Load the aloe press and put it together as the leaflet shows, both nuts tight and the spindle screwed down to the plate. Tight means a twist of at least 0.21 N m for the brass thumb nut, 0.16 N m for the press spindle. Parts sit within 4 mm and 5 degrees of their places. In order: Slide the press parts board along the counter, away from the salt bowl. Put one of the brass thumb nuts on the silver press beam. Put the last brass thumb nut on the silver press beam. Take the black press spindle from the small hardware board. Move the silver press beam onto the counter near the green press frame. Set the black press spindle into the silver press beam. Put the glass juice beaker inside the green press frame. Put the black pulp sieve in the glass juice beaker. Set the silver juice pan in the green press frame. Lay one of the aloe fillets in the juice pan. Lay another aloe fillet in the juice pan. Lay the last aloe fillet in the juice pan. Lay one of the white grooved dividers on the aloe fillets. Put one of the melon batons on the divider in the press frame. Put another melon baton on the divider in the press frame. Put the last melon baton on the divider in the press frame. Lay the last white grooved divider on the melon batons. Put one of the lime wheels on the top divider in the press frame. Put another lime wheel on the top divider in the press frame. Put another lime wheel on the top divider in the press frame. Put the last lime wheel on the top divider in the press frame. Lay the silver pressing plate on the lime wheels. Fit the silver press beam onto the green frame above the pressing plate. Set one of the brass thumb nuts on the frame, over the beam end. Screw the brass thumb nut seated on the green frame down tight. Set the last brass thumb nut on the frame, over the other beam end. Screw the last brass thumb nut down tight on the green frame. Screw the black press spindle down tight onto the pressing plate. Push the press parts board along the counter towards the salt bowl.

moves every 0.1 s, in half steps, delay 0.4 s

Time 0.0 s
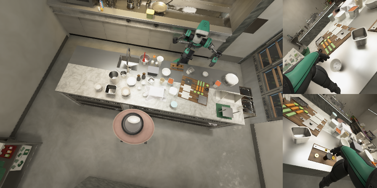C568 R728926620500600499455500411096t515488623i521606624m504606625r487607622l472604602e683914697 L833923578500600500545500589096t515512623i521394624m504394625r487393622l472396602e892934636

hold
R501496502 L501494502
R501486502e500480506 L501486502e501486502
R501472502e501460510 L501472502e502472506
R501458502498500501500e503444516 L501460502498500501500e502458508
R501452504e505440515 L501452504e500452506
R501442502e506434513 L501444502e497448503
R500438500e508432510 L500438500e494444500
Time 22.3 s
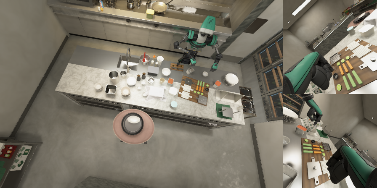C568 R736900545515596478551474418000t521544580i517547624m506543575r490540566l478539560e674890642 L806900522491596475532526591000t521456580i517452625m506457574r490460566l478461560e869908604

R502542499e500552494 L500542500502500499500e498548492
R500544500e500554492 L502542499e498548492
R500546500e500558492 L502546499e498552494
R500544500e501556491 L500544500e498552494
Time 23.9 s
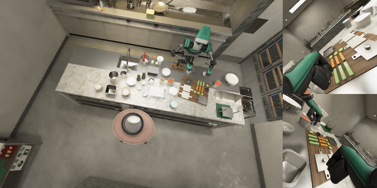C568 R736936545515596478551474418000t521544580i517547624m506543575r490540566l478539560e674935636 L806936521492597476532526591000t521456580i517452625m506457574r490460566l478461560e867949599

R501520502498500501500e501546483 L501520502e495540485
Re503530489 L499510503498500501500e495524491
L499500503
R503502495 L505504494500500500500 B500500500
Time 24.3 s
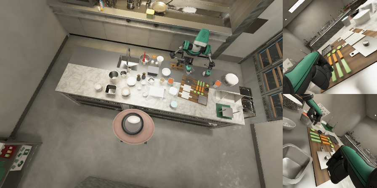C568 R736944545515597478551474418000t521544580i517547624m506543575r490540566l478539560e673947634 L806944521492597476532526591000t521456580i517452625m506457574r490460566l478461560e867960597

hold
hold
R505502494
hold
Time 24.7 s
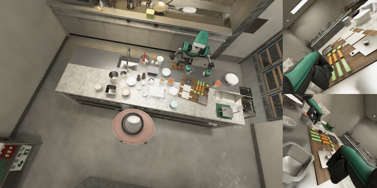C568 R736946546515596477551473419000t521544580i517547624m506543575r490540566l478539560e674953632 L807944522491596473531528591000t521456580i517452625m506457574r490460566l478461560e866965595

L503504495
L503504495500500500500e508494500
Le515488502
L503502495e518484503
Le511488503
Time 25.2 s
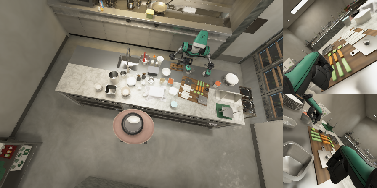C568 R736946546515596477551473418000t521544580i517547624m506543575r490540566l478539560e674953631 L807944522492596473531528591000t521456580i517452625m506457574r490460566l478461560e867965595

hold
hold
hold
L499500498
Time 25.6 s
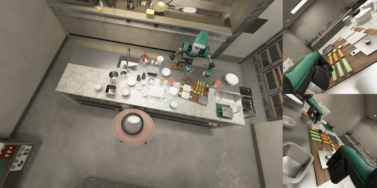C568 R737946545515596478551473418000t521544580i517547624m506543575r490540566l478539560e674953631 L808945521492596473531528591000t521456580i517452625m506457574r490460566l478461560e869963595

Le518482503
Le542458506
Le555440510
Le554436512
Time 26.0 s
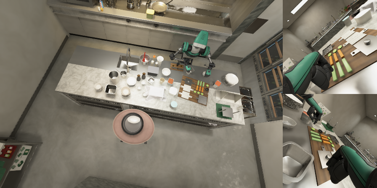C568 R736946545515596478551473418000t521544580i517547624m506543575r490540566l478539560e674953631 L808944521492596473531528591000t521456580i517452625m506457574r490460566l478461560e869962595

Le548434514
Le540436515
Le534440515
Le528442514
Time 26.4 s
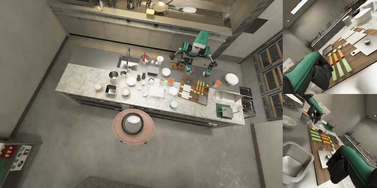C568 R736947545515596478551473418000t521544580i517547624m506543575r490540566l478539560e674953631 L808944521492596473531528591000t521456580i517452625m506457574r490460566l478461560e876955596

Le523446514
Le519446513
Le514450512
Le513448515
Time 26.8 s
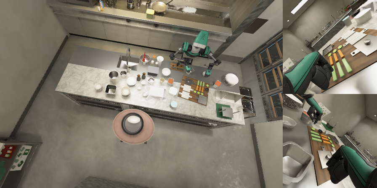C568 R736947545515596478551473418000t521544580i517547624m506543575r490540566l478539560e674953631 L808944521492596473531528591000t521456580i517452625m506457574r490460566l478461560e884942598

Le508452512
Le509452514
Le507456515
Re502500499 L502498499e502452514
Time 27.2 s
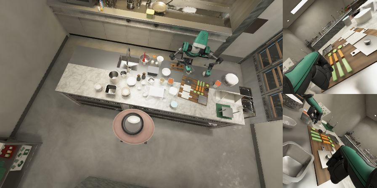C568 R736947545515596478551473418000t521544580i517547624m506543575r490540566l478539560e674953631 L808944521492596473531528591000t521456580i517452625m506457574r490460566l478461560e887931601

L503502501499500498500e500452515
L503498501e499446517
Le497462511
hold
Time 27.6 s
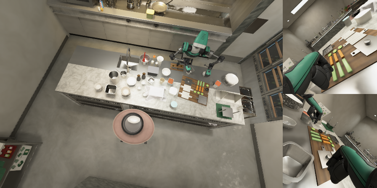C568 R736947545515596478551473418000t521544580i517547624m506543575r490540566l478539560e674953631 L808944521492596473531528591000t521456580i517452625m506457574r490460566l478461560e889922603

hold
hold
hold
hold
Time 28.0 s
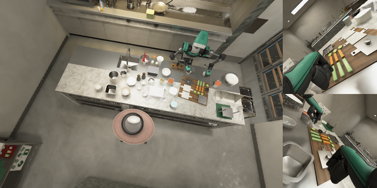C568 R736946545515596478551473418000t521544580i517547624m506543575r490540566l478539560e674953631 L808944521492596473531528591000t521456580i517452625m506457574r490460566l478461560e889912606

Re486476509
Re472452517
Re469440520
Re471440522
Re477442520
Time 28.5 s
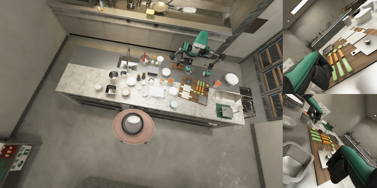C568 R737947545515596478551473418000t521544580i517547624m506543575r490540566l478539560e674953631 L808944521492596473531528591000t521456580i517452625m506457574r490460566l478461560e889912606

Re483444518
Re486446517
Re487446519
Re492446515
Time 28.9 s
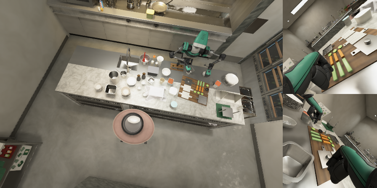C568 R737947545514596478551473418000t521544580i517547624m506543575r490540566l478539560e669943635 L808944521492596473531528591000t521456580i517452625m506457574r490460566l478461560e889912606

Re493450517
Re497460511
hold
L500498500
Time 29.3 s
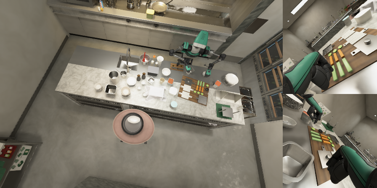C568 R737947545514596478552473419000t521544580i517547624m506543575r490540566l478539560e666932638 L808945522492596473531528591000t521456580i517452625m506457574r490460566l478461560e889912606

hold
hold
R502514506500502500500 L499516504501502502500
R505530511 L500534508503504501500
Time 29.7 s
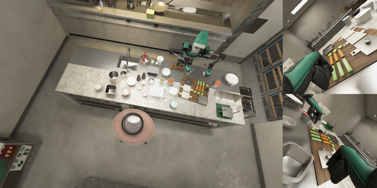C568 R737947545514596478552473419000t521544580i517547624m506543575r490540566l478539560e665924640 L808944521492596473531528591000t521456580i517452625m506457574r490460566l478461560e889912606

R507550515 L501556510
R509562514 L501568510503502501500
R505570509 L500578508503502501500e506520500
R503566503 L499574504e504514499
R501552502 L498558501
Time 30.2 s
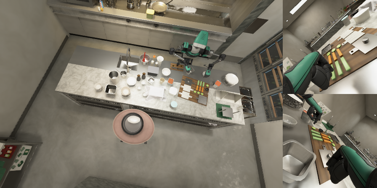C568 R737950546514596477551473418000t521544580i517547624m506543575r490540566l478539560e664925641 L808949522491596474532528591000t521456580i517452625m506457574r490460566l478461560e889914606

R501536502 L498540501
R501518502 L501520502
hold
R500500500
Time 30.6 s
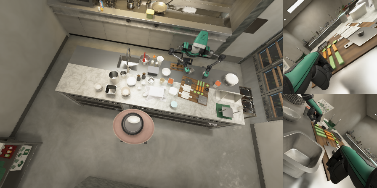C568 R738964548514596478551473418000t521544580i517547624m506543575r490540566l478539560e663929642 L808963523491596475533527591000t521456580i517452625m506457574r490460566l478461560e891917606

hold
hold
hold
R498512492 L497512490
